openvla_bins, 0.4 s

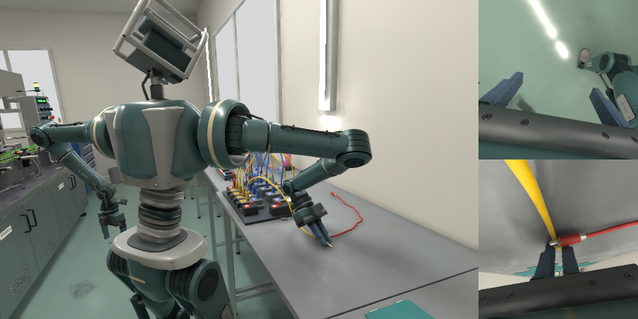R 283 267 848, 43 81 -40, 83 -17 54, 12. L -526 335 1100, 7 97 22, 88 4 -47, 110. Base. Camera 1332, -6 -97 -22

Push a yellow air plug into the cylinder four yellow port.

117 124 114 128 128 128 0 128 128 128 128 128 128 255 128 128 128
